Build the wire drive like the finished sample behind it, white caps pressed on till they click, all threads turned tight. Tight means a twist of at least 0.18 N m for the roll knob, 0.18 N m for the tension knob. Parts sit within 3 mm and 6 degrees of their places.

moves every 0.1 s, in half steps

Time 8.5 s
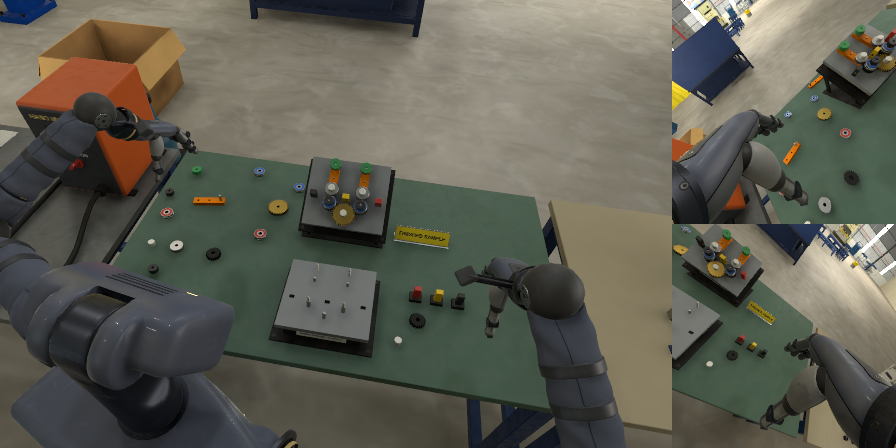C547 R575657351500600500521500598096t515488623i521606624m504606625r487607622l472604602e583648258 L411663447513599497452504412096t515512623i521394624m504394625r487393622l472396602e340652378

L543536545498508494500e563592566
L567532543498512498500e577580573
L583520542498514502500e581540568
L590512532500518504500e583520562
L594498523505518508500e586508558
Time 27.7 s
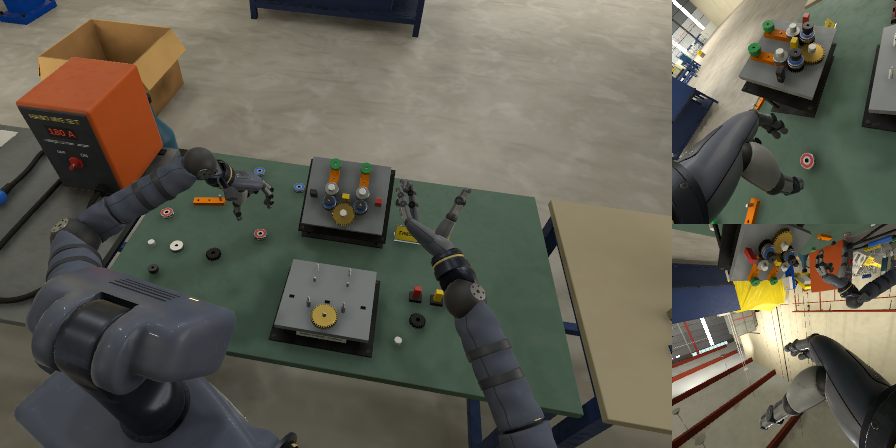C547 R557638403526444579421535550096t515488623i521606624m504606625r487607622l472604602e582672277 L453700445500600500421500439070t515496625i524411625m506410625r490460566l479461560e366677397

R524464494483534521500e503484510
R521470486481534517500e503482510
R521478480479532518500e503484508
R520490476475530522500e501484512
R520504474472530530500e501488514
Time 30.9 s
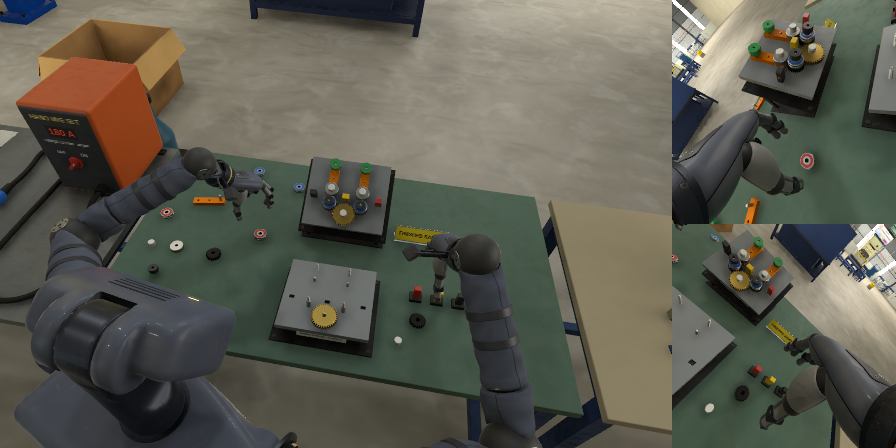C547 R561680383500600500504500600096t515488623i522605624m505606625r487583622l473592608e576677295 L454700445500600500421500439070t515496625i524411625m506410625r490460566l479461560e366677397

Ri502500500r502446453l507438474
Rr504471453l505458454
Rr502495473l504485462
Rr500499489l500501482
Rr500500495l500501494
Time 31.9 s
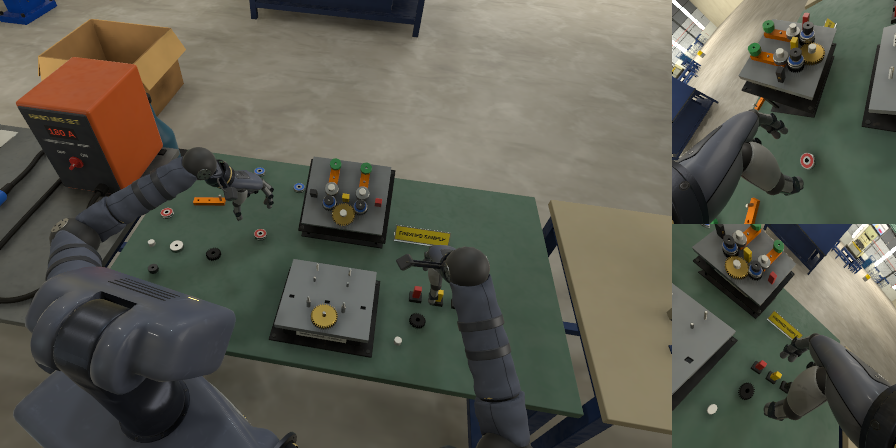C547 R561691383500600500512500599069t515504624i524586625m506590625r490540566l478539560e576682293 L453700445500600500421500439070t515496625i524411625m506410625r490460566l479461560e366677397

R498602498500532500500t500513500i500495500m500488500
R498606498500534500500t500505500i500495500m500495500
R500598500500532500500t500504500i500497500m500495500
R500584500500524498500t500501500i500499500m500499500
R500568498500516498500t500510499i499495499m500494499r500501498l501500498
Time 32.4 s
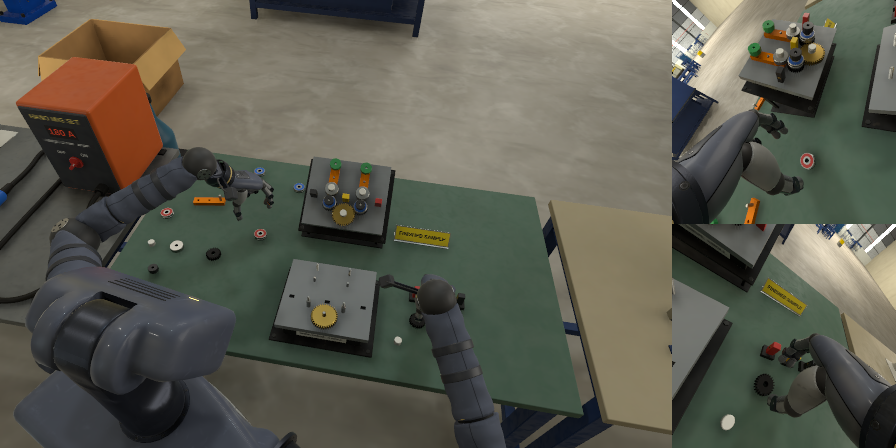C547 R561717383500600499538501592051t515514624i524579625m506580625r490540566l478539560e571694287 L453700445500600500421500439070t515496625i524411625m506410625r490460566l479461560e366677397

R498548498500508500500t500501500i500499500m500499500r500500499l500500499
R500522500t500509499i500494500m500494499r500500499l500500498
R500506500t500497500i500501500m501501500r500500501l500500501
Ri500502500e506494498
hold
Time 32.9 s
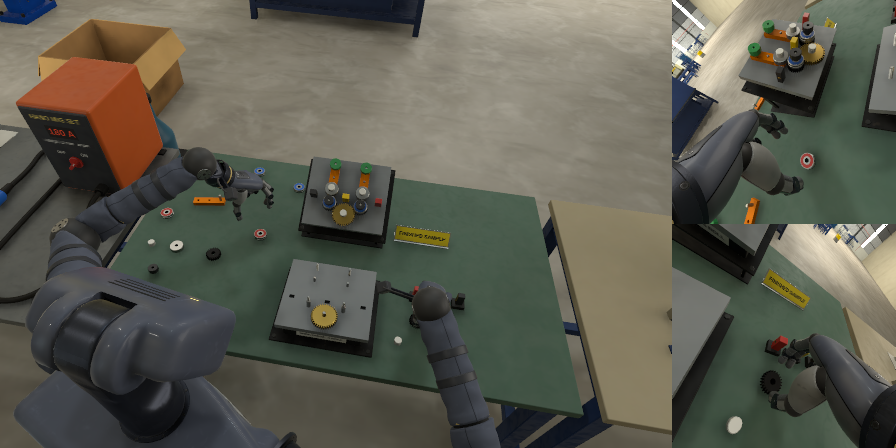C547 R561721383500600499540501591047t515516624i524578625m507578625r490540566l479539560e570696286 L453700445500600500421500439070t515496625i524411625m506410625r490460566l479461560e366677397

hold
hold
R502512500502500500500
R502524498
R504530496
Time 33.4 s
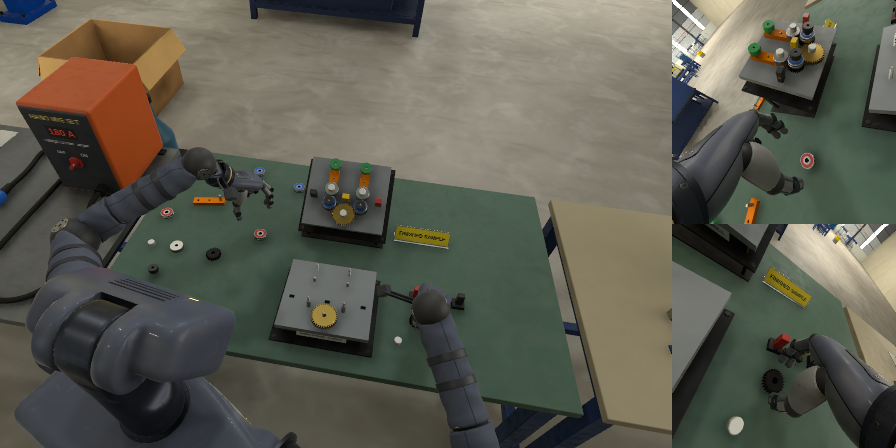C547 R561724383500600500540500592048t515515624i524578625m507578625r490540566l479539560e570697284 L453700445500600500421500439070t515496625i524411625m506410625r490460566l479461560e366677397

R504526498
R502522500
R500516500
R498510500
hold
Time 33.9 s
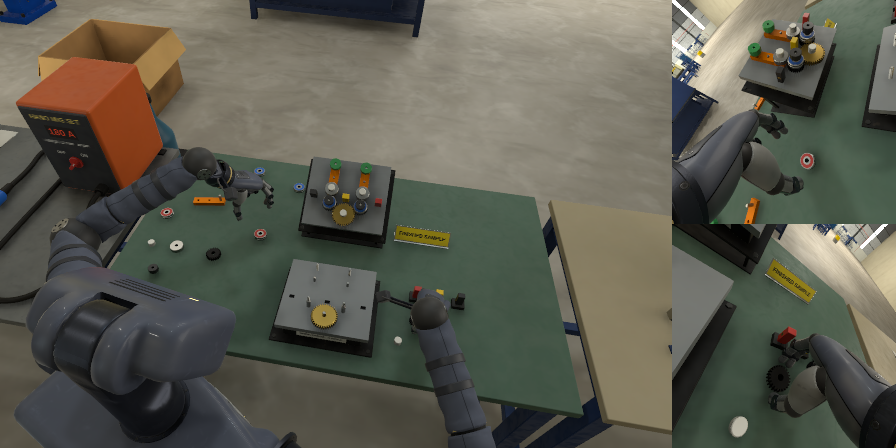C547 R561729383500600500540500591048t515515624i524578625m507578625r490540566l479539560e569698283 L453700445500600500421500439070t515496625i524411625m506410625r490460566l479461560e366677397

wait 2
Rt500505500i500495500m500496500
hold
Rt500505500i500495500m500496500
Rt500504500i500495500m500496500
Ri500495500m500496500
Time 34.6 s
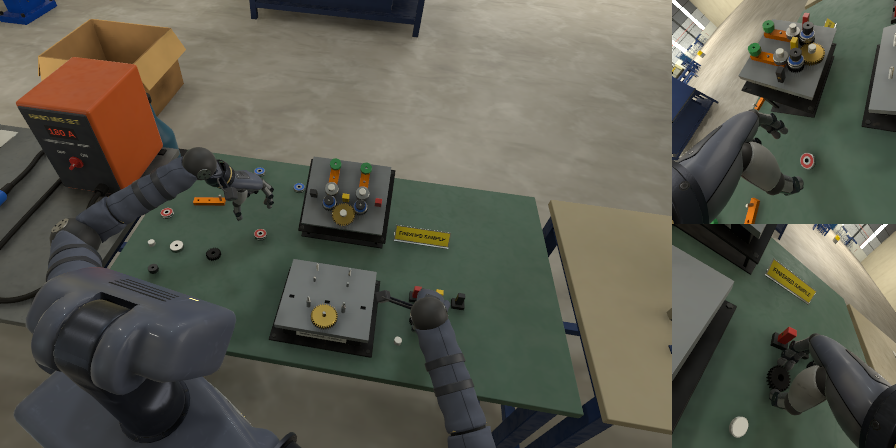C547 R561729383500600500540500591037t515521624i524572625m507573625r490540566l479539560e569699283 L453700445500600500421500439070t515496625i524411625m506410625r490460566l479461560e366677397

Rt500503500i500495500m500496500
Rt500503500i500495500m500496500
Rt500503500i500495500m500496500
Rt500499500i500501500m500496500
Rm500496500
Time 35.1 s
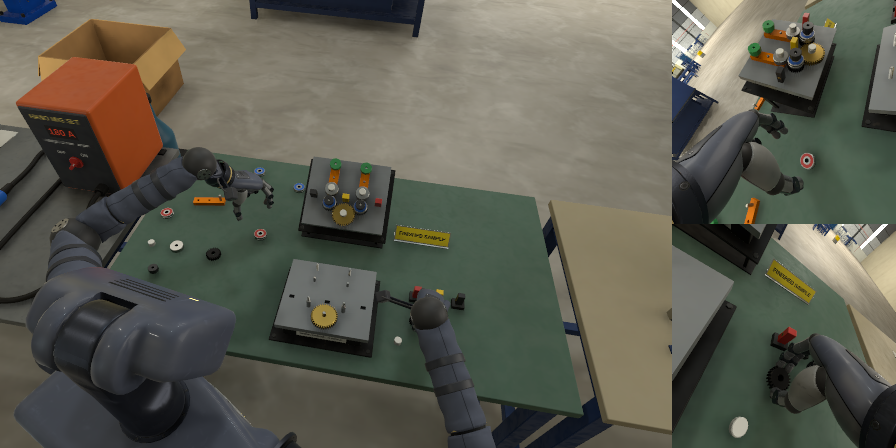C547 R561729383500600500540500591030t515523624i524567626m507567625r490540566l479539560e569699283 L453700445500600500421500439070t515496625i524411625m506410625r490460566l479461560e366677397

Rt500501500i500498499m500501500
Rt500508499i499494499m499499499r500500499l500500499
Rt501513498i499493499m499497499r500500497l501500497
Rt501509498i499495499
R500488500t501510498i499494499m500496499r500500497l501500497
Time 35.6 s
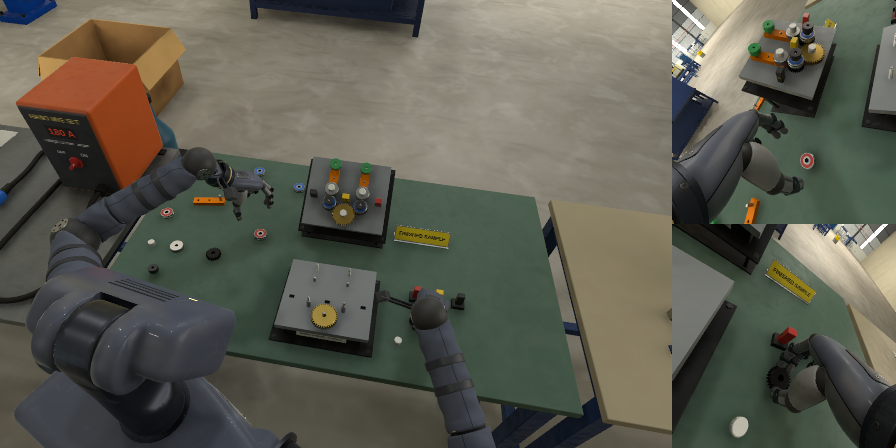C547 R561729383500600500540500591028t515524624i524567626m506566625r490540564l479539557e569699283 L453700445500600500421500439070t515496625i524411625m506410625r490460566l479461560e366677397

R500468500t501512497i499493498m500496498r500500497l501500497
R490448499500498500500t501513497i499492498m500495498r500500497
R472436498500494500500t501514497i499491498m500494498r500500497l500500498
R446436498500490500500t501515496i499490497r500500497l500500498
R420444498500486500500t502517496i499489497m500493498l500500498
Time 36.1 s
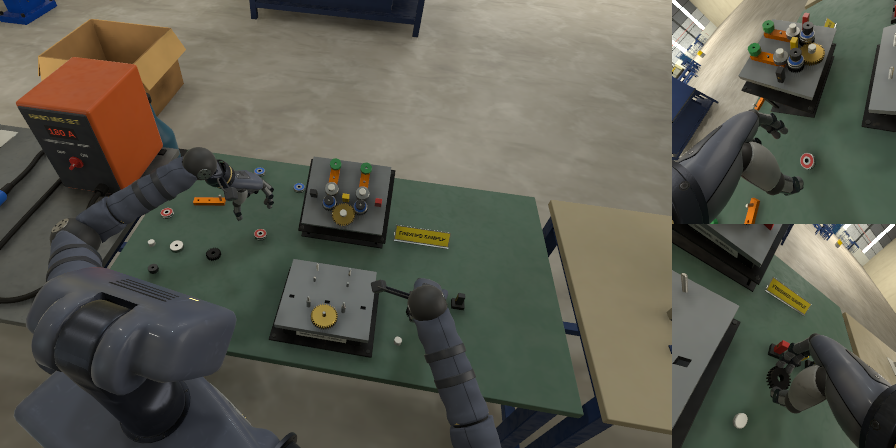C547 R555716382500600500537500593027t515524624i524566626m506566625r490540559l479539554e570695287 L454700445500600500421500439070t515496625i524411625m506410625r490460566l479461560e366677397

R404454497500484500500t502519495r500501498l500501498
R399460495500484500500m500493497
R399464495498484500500
R399464495498484500500r499501499l500501499
R406468497500484500500
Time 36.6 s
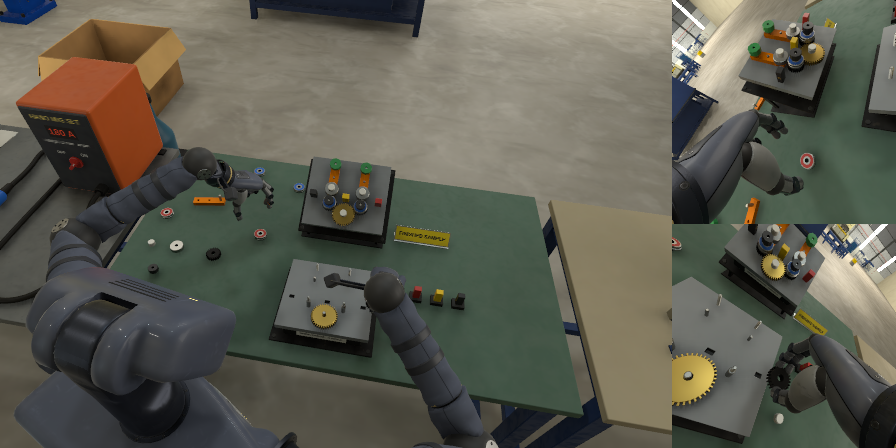C547 R529705381500600500523500597026t515525624i524566625m506565624r490541557l479541552e566695300 L454700445500600500421500439070t515496625i524411625m506410625r490460566l479461560e366677397

R415472496500488500500e478492552
R436484497500492502500i498489497m500493498r500502499
R458500497
R478508500
R492506499
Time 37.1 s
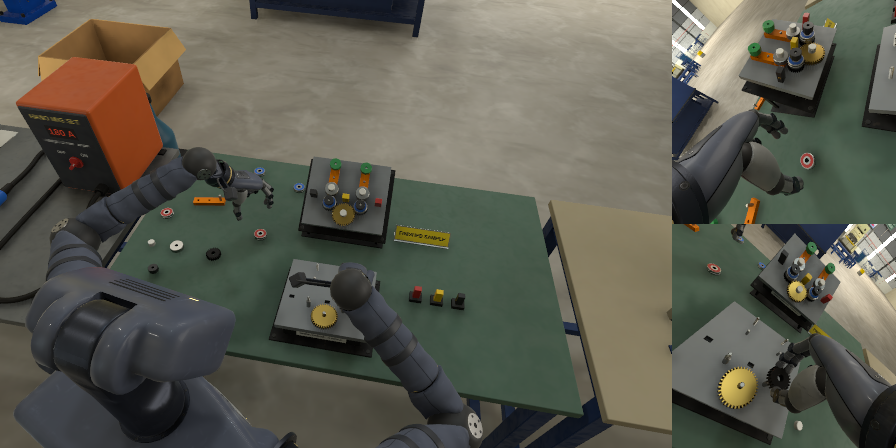C547 R514703381500600500516500599026t515525624i524566625m506566625r490543556l478541551e561695308 L453700445500600500421500439070t515496625i524411625m506410625r490460566l479461560e366677397

hold
hold
hold
R502500500500492500500
R504500498500486500500
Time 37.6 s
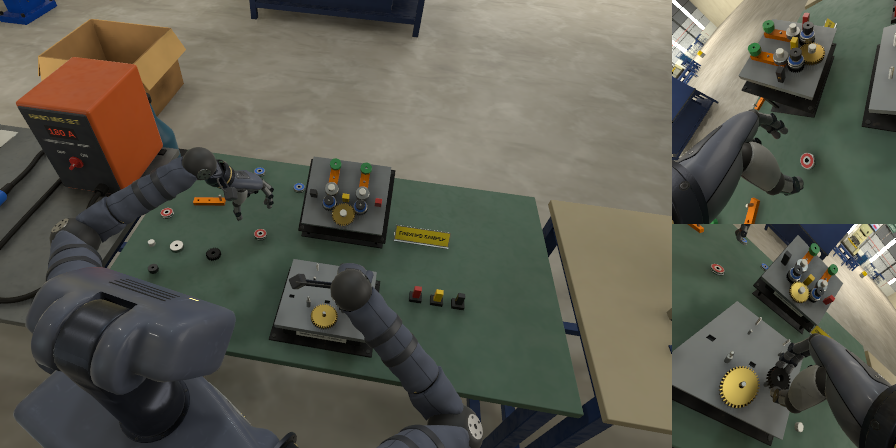C547 R513703381500600500513500599027t515525624i524566625m506566625r490543556l478541551e561695308 L453700445500600500421500439070t515496625i524411625m506410625r490460566l479461560e366677397

R504504498500488500500
R500508498
R498508500
R500508500
R500512500
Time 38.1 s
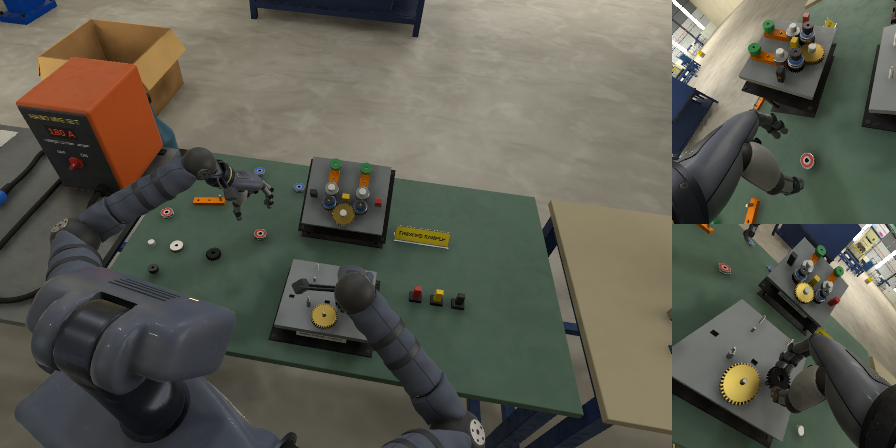C547 R514705380500600500509500600026t515525624i524566625m506566625r490543556l478541551e562696306 L453700445500600500421500439070t515496625i524411625m506410625r490460566l479461560e366677397

R500516500
R500518500
R500520500
R500520500
R500518498t503518495l500501500
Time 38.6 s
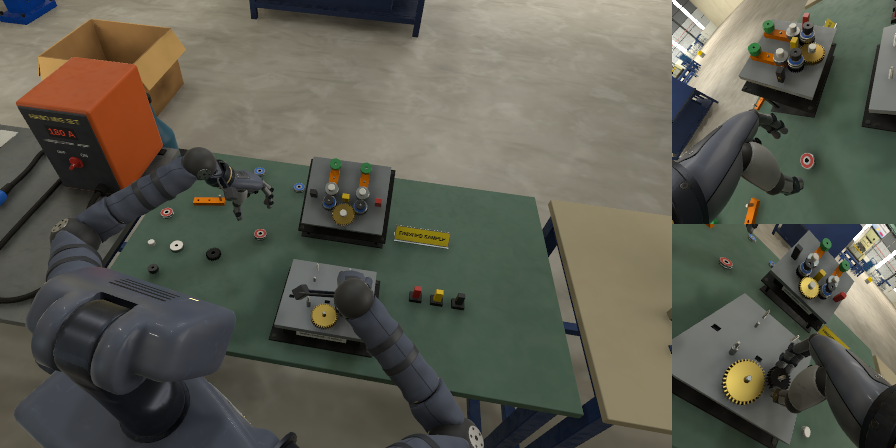C547 R514711380500600500509500600026t515525624i524566625m506565625r490543556l478541551e562698304 L453700445500600500421500439070t515496625i524411625m506410625r490460566l479461560e366677397

R500518498
R500518500
R500514500
R500508500
hold
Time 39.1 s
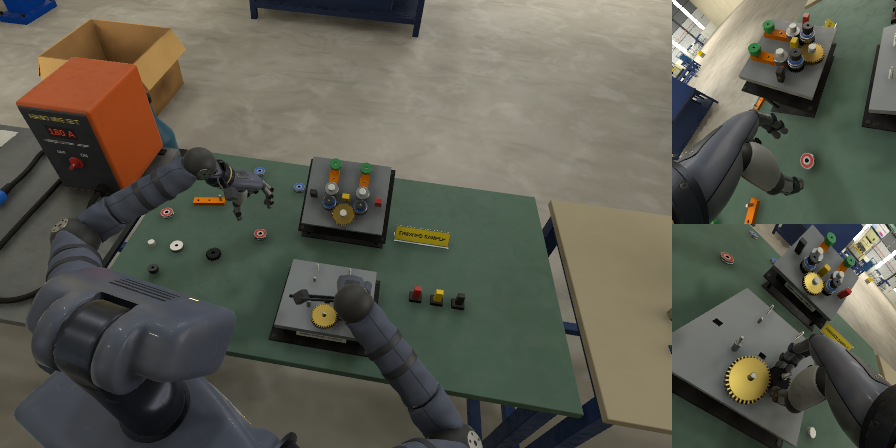C547 R514714380500600500509500600026t516525624i524566626m506565625r490543556l478542551e561700302 L453700445500600500421500439070t515496625i524411625m506410625r490460566l479461560e366677397

hold
Rt501509498i499494499m500496499 Lt500493500i500508500m500508500
Rt499500500i500499500m500499500 Lt500499500i500501500m500501500
Rt500499500i500501500m500502500 Lt500492500i499504500m500504500r500500499l500499499
Rt500498500i500503500m500503500 Lt500497500i500505500m500505500r500499500l500499500
Rt500497500i500504500m500504500 Lt500497500i500505500m500505500r500500501
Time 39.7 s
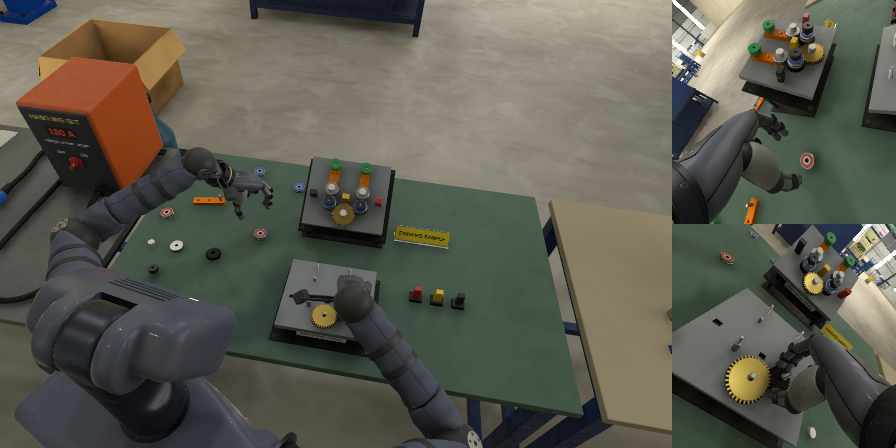C547 R514714380500600500509500600031t515522624i524568626m506567625r490543556l478542551e561700302 L453700445500600500421500439058t515489625i523417626m506416625r490460566l478461559e366677397

Rt500493500i500510500m500509500r500499502l500499501 Lt500497500i500505500m500505500r500500501
Rt500493500i499513499m500510500r500500504l501498505 Lt500496500m500503500l501501500
Ri499512499r500499505l500499503
Rt500499500i499505499r500499503l501498505 Lt500494499i500504499m500504499r500500499l500500499
Ri500499500r500497504l501499504 Lt500499500i500500499m500501500l500499500
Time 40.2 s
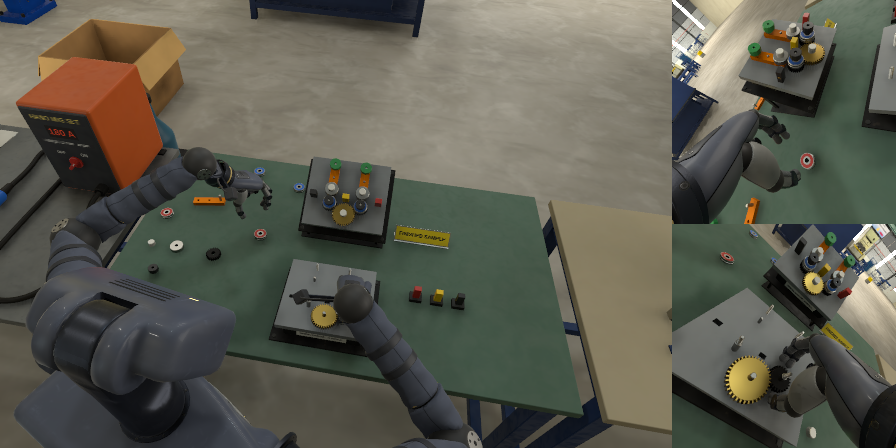C547 R514714380500600500509500600050t515515624i523582625m506578625r490542561l478540555e561700302 L453700445500600500421500439047t515484624i524423625m506422625r490460566l479461559e366677397

R504492500i500496500 L494504494500498500500i500499500l500500501
R508476499i501497501r500499503l500500502 L479510489l500500501
R524466496r500500502 L467518484500490500500m500499500
R548468495l500500501 L461524481500476500500
R570476493500498500500r500500501 L458530479500466500500
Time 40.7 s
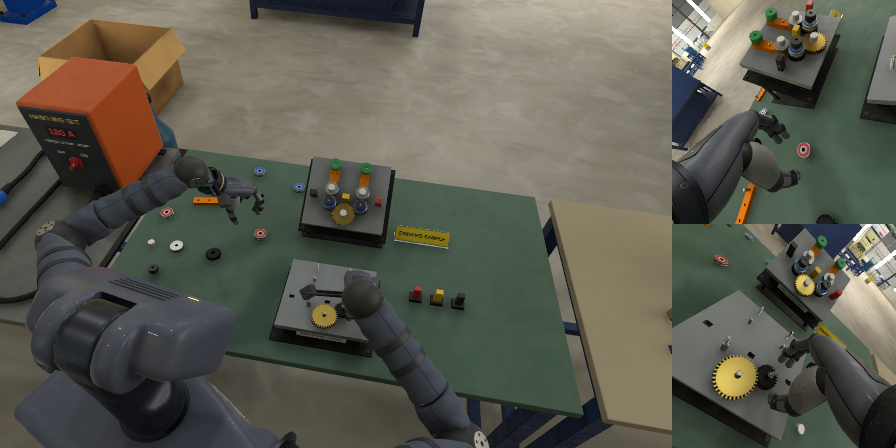C547 R519709380500600500509500600048t515515624i524579626m506578625r490540565l479539559e564697301 L447703442500600500427500432048t515485625i524422625m506422625r490460566l478461560e359676393

R588480492 L460530479500464500500
R596482491500498500500 L462530479500464500500
R598482491500496500500 L463530481500464500500
R598484491500496500500 L463530481500464500500
R598484491 L461530481500464500500
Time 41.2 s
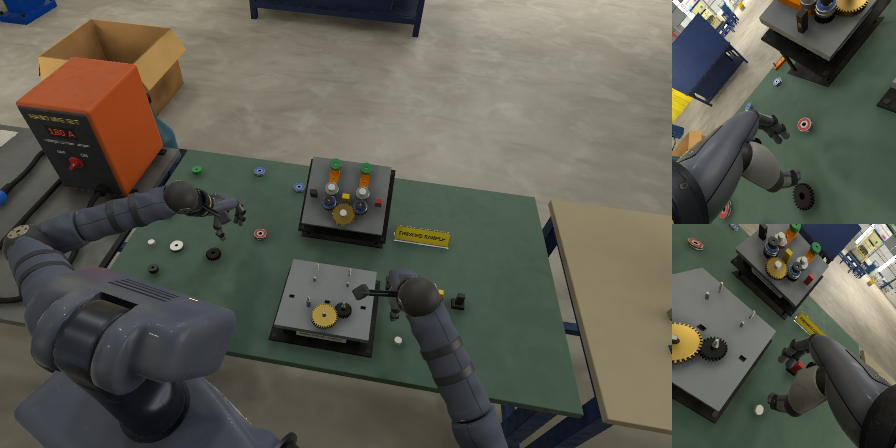C547 R544704378500600500506500600048t515515624i524578626m506578625r490540565l479539559e573691288 L437712437500600500453500411048t515485625i524422625m506422625r490460566l478461560e350672386

R594484491500498500500 L461530481500464502500
R588484492500496498500 L461530481498464502500
R578486492 L463532481498468500500
R564488493 L463532481500476500500
R542492495500500500500 L471524486500486500500
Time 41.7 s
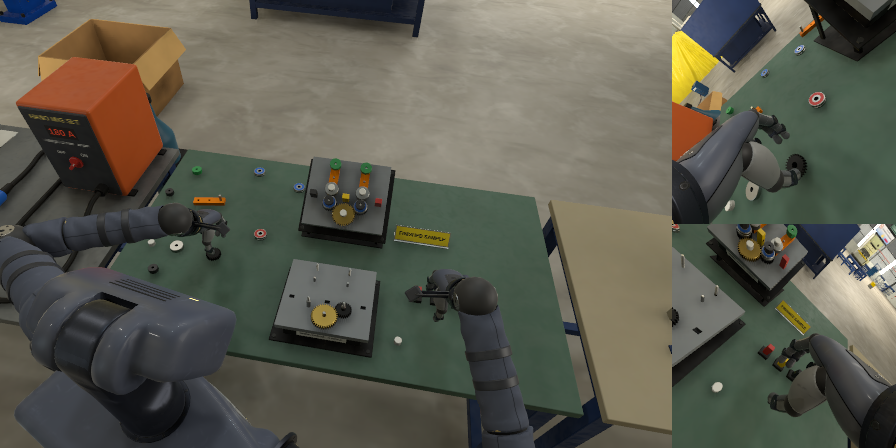C547 R566700375500600500504500600048t515515624i524578626m506578625r490540565l479539559e577685280 L427720432500600500481500402048t515485625i524422625m506422625r490460566l478461560e344667382

R518496499 L485510493
hold
hold
R500500500
L500506500
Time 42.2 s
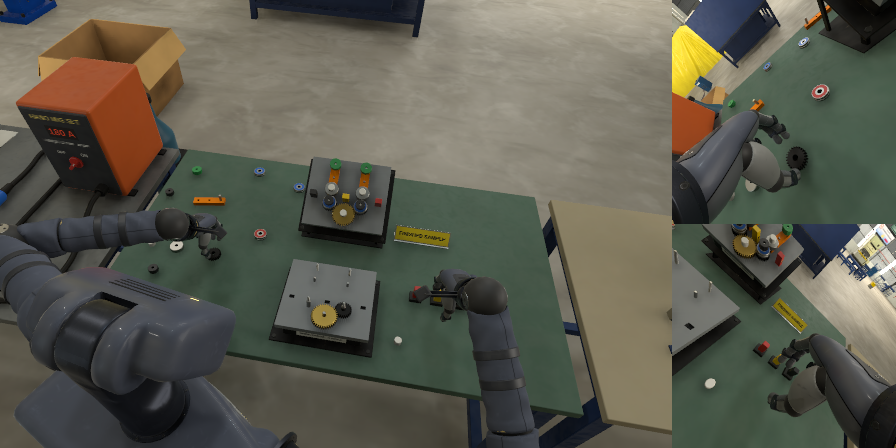C547 R568699375500600500504500600048t515515624i524578626m506578625r490540565l479539559e577685280 L425721431500600500484500401048t515485625i524422625m506422625r490460566l478461560e343666381

L498518500
L496528500
L496530500
L498526500
L498518500
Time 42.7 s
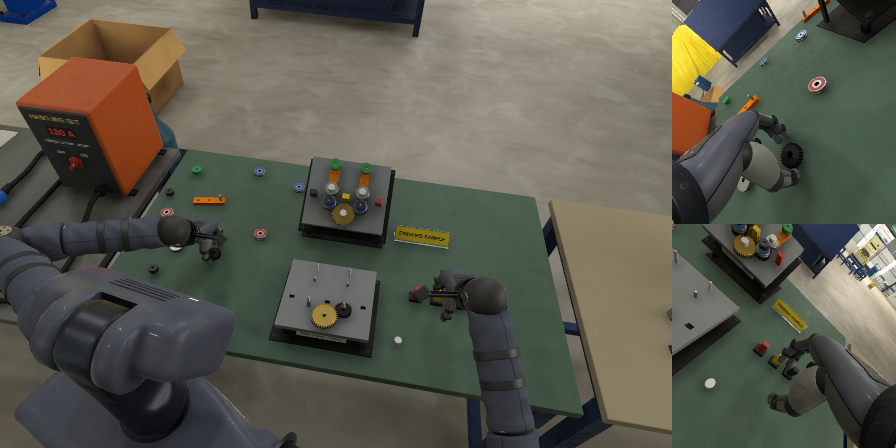C547 R568699375500600500504500600048t515515624i524578626m506578625r490540565l479539559e577685280 L424727431500600500484500401048t515485625i524422625m506422625r490460566l478461560e343667381

L500512500
hold
hold
hold
Lt500494500i500505500m500505500
hold
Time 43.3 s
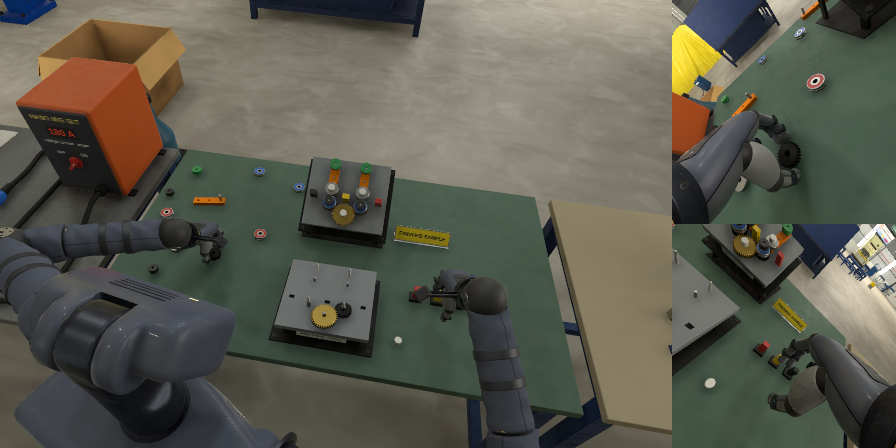C547 R568699375500600500504500600048t515515624i524578626m506578625r490540565l479539559e577685280 L424729431500600500484500401048t515485625i524422625m506422625r490460566l478461560e344668381

Li500505500m500505500
Lt500495500i500505500m500505500
Lt500495500i500505500m500505500
Lt500495500i500505500m500505500
Lt500495500i500505500m500505500
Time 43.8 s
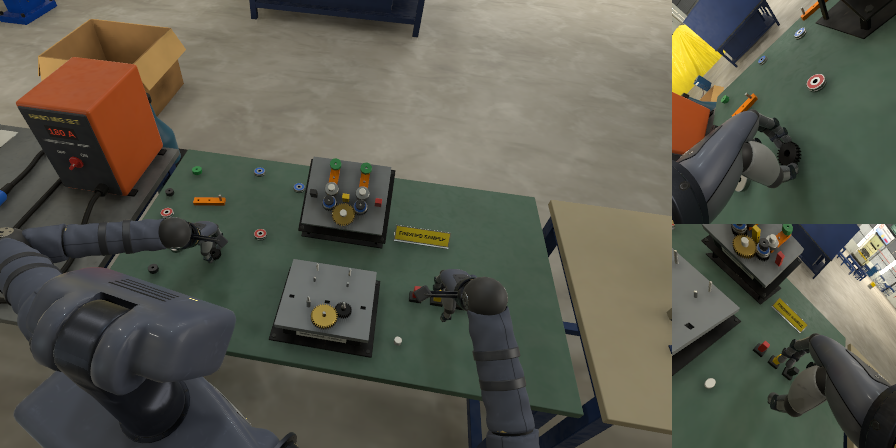C547 R568699375500600500504500600048t515515624i524578626m506578625r490540565l479539559e577685280 L424729431500600500484500401030t515476625i524431625m506431625r490460566l478461560e344668381

Lt500499500i501500500m500505500
Lt500495498i500502499m500502499l500500499
Lt500487497i499505499m500504498r500500498l501500498
Lt501482495i499508498m500506497r500500497l501500497
Lt501486497i499506499r500500497
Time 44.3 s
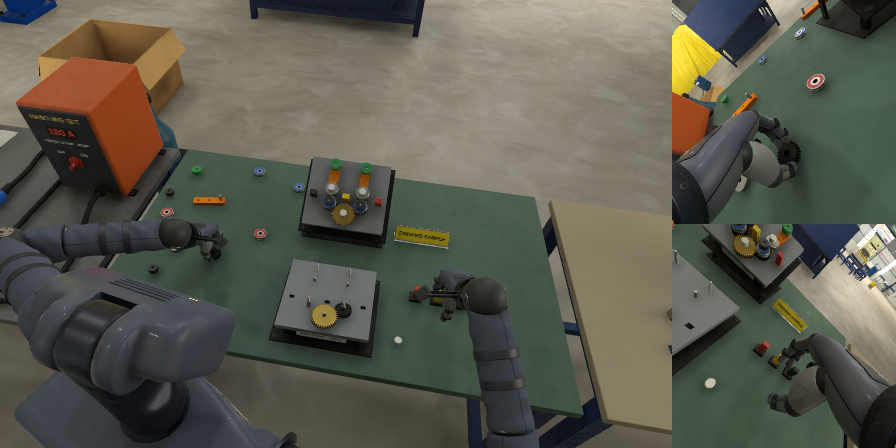C547 R568699375500600500504500600048t515515624i524578626m506578625r490540565l479539559e577685280 L424729431500600500484500401026t515474624i524432625m506432625r490460564l479461558e344668381

L506492498t501486497i499507499r500500497l501500497
L516478493m500507498r500500497
L533468488500504502500i499507498r500500497l500500498
L555468480500510502500t501485496r500500497l500500498e532534524
L574470475500518500500t502483496i499508498m500508497l500500498
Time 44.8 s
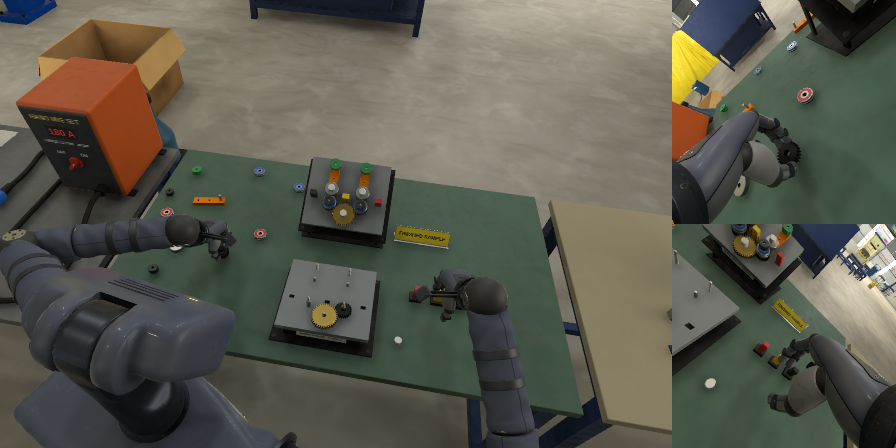C547 R568699375500600500504500600048t515515624i524578626m506578625r490540565l479539559e577685280 L431724428499600500480500402026t515474624i524433625m506433625r490460560l479461554e347673384

L586470468500524500500t502481495i498509498m500509497r500499498l500499498
L591470461500528500500l500499498
L593468459500530500500r499499498
L591468453500532500500i499510497r499499499l500499499
L589468450500532500500
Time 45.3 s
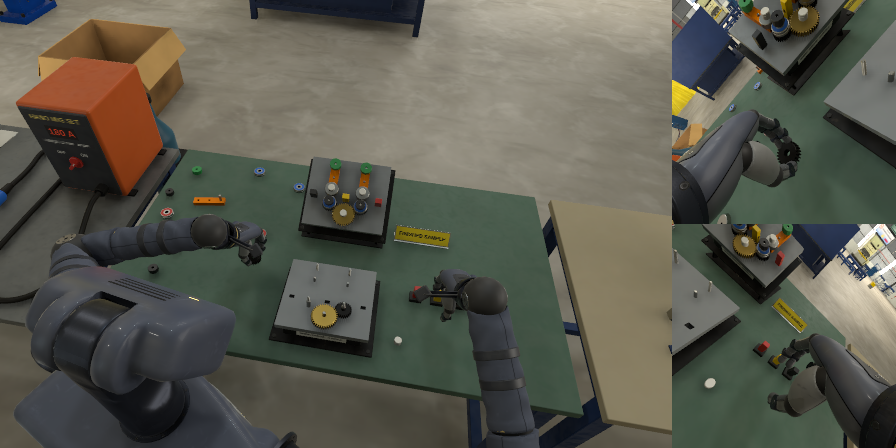C547 R568699375500600500504500600048t515515624i524578626m506578625r490540565l479539559e577685279 L455716418499600500456500410026t515473625i524432626m506432625r490459557l478459552e365686393

L584470444500530498500m499510496r500498499l500499499
L582468440498530498500
L578468436498530500500e582508530
L575468432500530500500e584506526
L571470431500528500500e586506520
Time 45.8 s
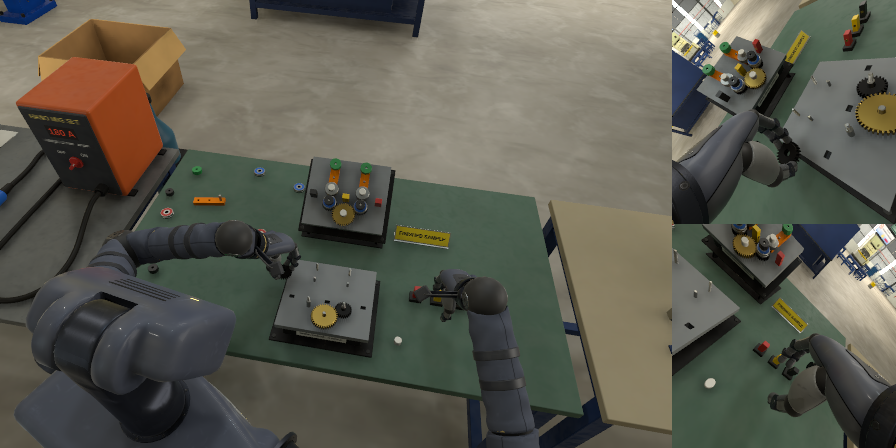C547 R568699375500600500504500600048t515515624i524578626m506578625r490540565l479539559e577685280 L478707400500600500431500428025t515474625i524433625m505433625r490457556l478458551e387690400

L567472429500528498500
L559474434500526498500
L550478440500520500500
L539490453500514500500
L526504468
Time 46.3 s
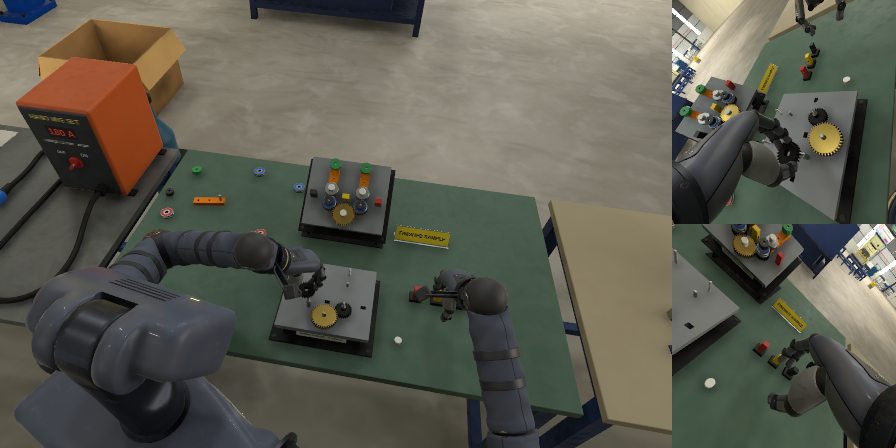C547 R568699375500600500504500600048t515515624i524578626m506578625r490540565l479539559e577685279 L492702385500600500419500442025t515474625i524433625m505433625r490457556l478458551e407691402

L513508483
R498500500 L504504494
hold
L500500500
hold
L498500502498496500500
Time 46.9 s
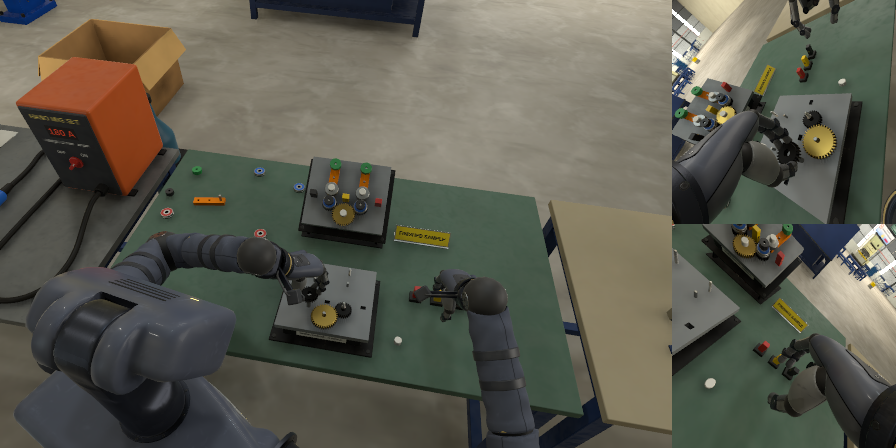C547 R568699375500600500504500600048t515515624i524578626m506578625r490540565l479539559e577685279 L493703383500600500419500442025t515474625i524433625m505433625r490457556l478458551e409692402

L496502502498486498500
L496506502498484496500
L498506500498490498500
L498508500
L500508500
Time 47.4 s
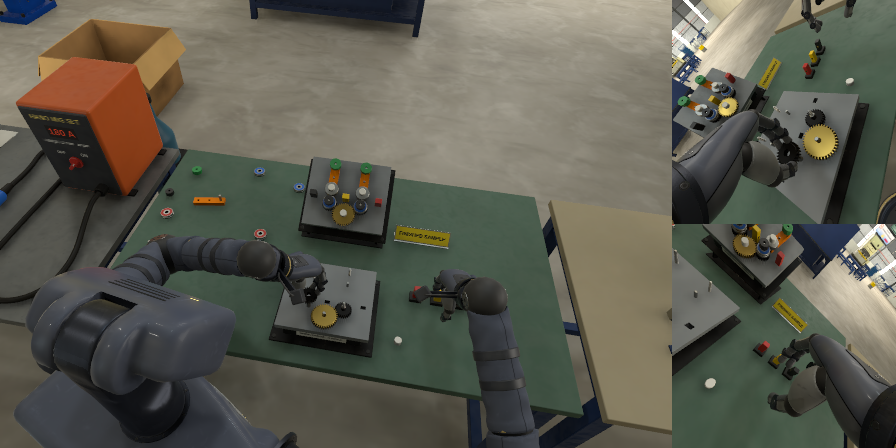C547 R568699375500600500504500600048t515515624i524578626m506578625r490540565l479539559e577685279 L492704384501600498424500435025t515474625i524433625m505433625r490457556l478458551e409694401

L500512500m500508497
L500514500
L500518500
L500518500
L500518500
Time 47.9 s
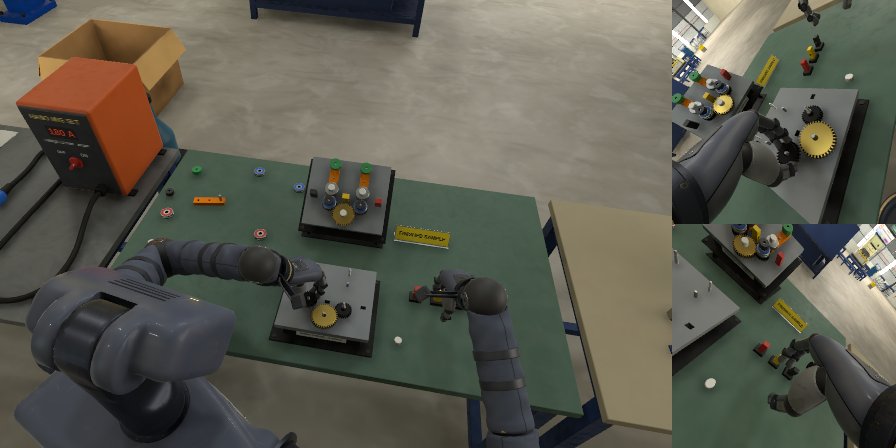C547 R568699375500600500504500600048t515515624i524578626m506578625r490540565l479539559e577685279 L493709384501600498424500435025t515474625i524433625m505433625r490457556l478458551e407696400

L498520500
L500522500
L500518500
L500514500
L500510500
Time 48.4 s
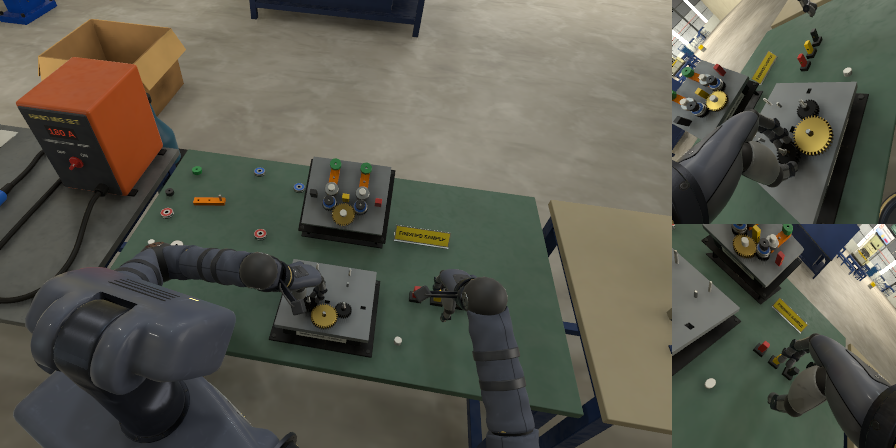C547 R568699375500600500504500600048t515515624i524578626m506578625r490540565l479539559e577685279 L492714384501600498424500435026t515474625i524433625m505433625r490457556l478458551e405698398

L500506500
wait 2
Lt500490498i499505499m500504499
Lt500501500i500501500m500501500
Lt500502500i500498500m500499500
Lt500502500i500497500m500497500
Lt500503500i500496500m500496500
Lt500508500i500493500m500492500r500501502l500501501
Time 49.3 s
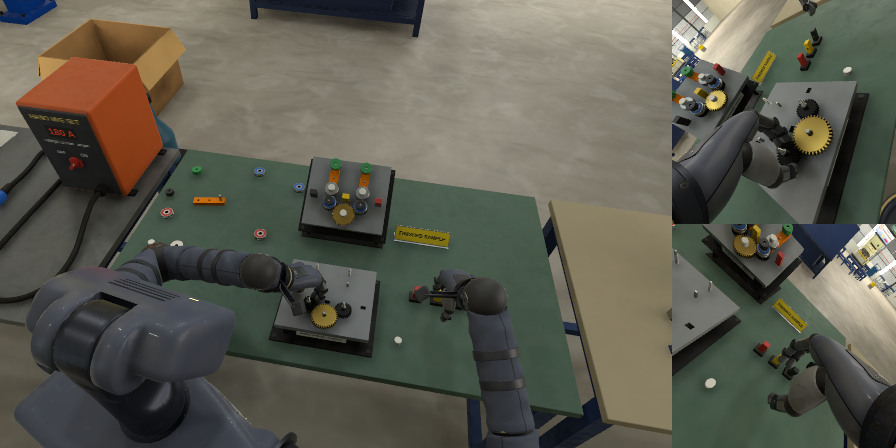C547 R568699375500600500504500600048t515515624i524578626m506578625r490540565l479539559e577685279 L492714384501600498424500435033t515477625i524429625m505429625r490457556l478458551e405698398

L500502500t500511500i500492500m500492500r500500504l501503503
Lt500511499m501493500r500501504l501502505
Lt500508499m501495500r500502506
Lt500503499m501496500l500500502
L500490500t500498500r500501505l500500502
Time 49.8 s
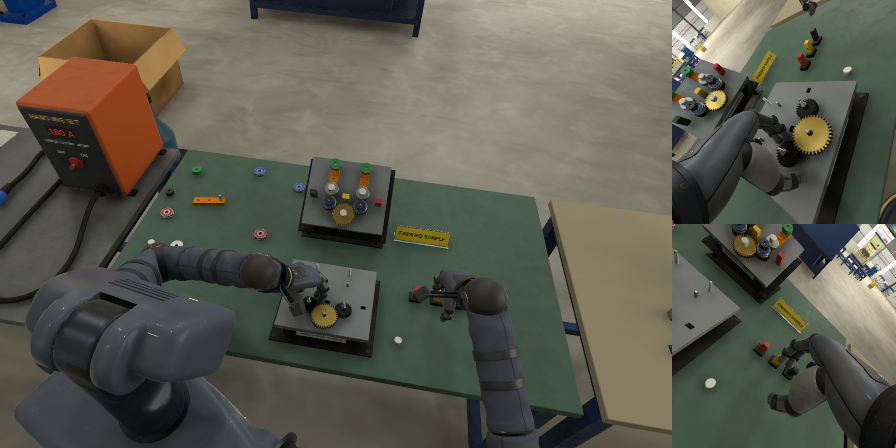C547 R568699375500600500504500600048t515515624i524578626m506578625r490540565l479539559e577685279 L492714384501600498424500435052t515489624i524422625m506421625r490460564l478461556e405698398

L500470500t500496501m500497501r500500502
L500444500m500500501r500500502l500500502
L500426500m500502500e530456526
L500420500l500500502e527432536
Re504494498 L500422500e519416539
